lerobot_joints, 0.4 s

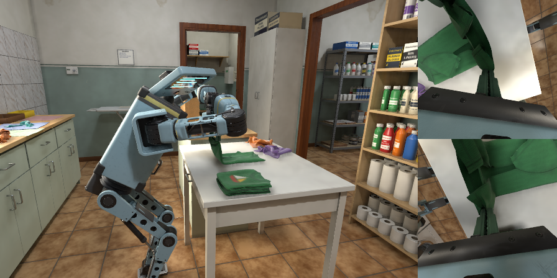R joints 130 25 -78 116 104 -101 2, 400 -67 973, -1 0 -100, 100 0 -1, 3. L joints 153 27 -102 117 -65 80 135, 399 74 976, 0 0 -100, -77 64 0, 2. Torso joints 337. Base. Camera 61 -1280 1291, 22 94 -25, 97 -23 1
{"right_j1.pos": 129.9, "right_j2.pos": 25.4, "right_j3.pos": -78.0, "right_j4.pos": 115.8, "right_j5.pos": 103.8, "right_j6.pos": -100.6, "right_j7.pos": 2.4, "right_grip.pos": 3, "left_j1.pos": 152.6, "left_j2.pos": 26.9, "left_j3.pos": -102.0, "left_j4.pos": 117.1, "left_j5.pos": -64.5, "left_j6.pos": 80.4, "left_j7.pos": 135.1, "left_grip.pos": 2, "t1.pos": 336.7, "forward.pos": 0.0, "left.pos": 0.0, "turn_left.pos": 0.0}

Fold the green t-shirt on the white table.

{"right_j1.pos": 133.2, "right_j2.pos": 24.0, "right_j3.pos": -80.7, "right_j4.pos": 104.7, "right_j5.pos": 103.6, "right_j6.pos": -100.8, "right_j7.pos": -7.3, "right_grip.pos": 2, "left_j1.pos": 151.7, "left_j2.pos": 25.2, "left_j3.pos": -102.2, "left_j4.pos": 106.0, "left_j5.pos": -64.2, "left_j6.pos": 84.1, "left_j7.pos": 126.5, "left_grip.pos": 0, "t1.pos": 336.9, "forward.pos": 0.0, "left.pos": 0.2, "turn_left.pos": 0.0}
